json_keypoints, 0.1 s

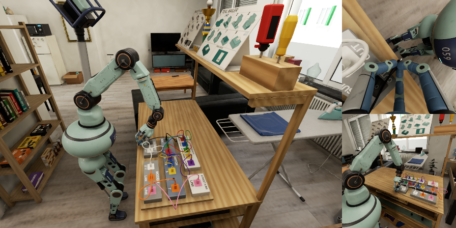R 284 -125 879, -51 2 -86, -40 88 25, 3, tips 0 -13 145, 4 2 141, -9 7 145. Base. Camera 358 -978 1580, 13 86 -50, 99 -15 0
{"arm": {"points": [344.7, -127.2, 982.4, 288.4, -135.3, 876.1, 279.3, -115.2, 881.9], "thumb": [0.0, -13.0, 145.3], "index": [3.8, 1.5, 140.8], "middle": [-8.7, 6.8, 144.9]}, "base": [0.0, 0.0, 0.000]}

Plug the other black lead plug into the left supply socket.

{"arm": {"points": [345.9, -127.2, 992.1, 289.1, -134.0, 886.1, 281.1, -116.4, 891.2], "thumb": [0.0, -4.8, 141.5], "index": [1.3, 0.6, 139.7], "middle": [-0.2, -2.8, 138.8]}, "base": [0.0, -0.1, 0.000]}
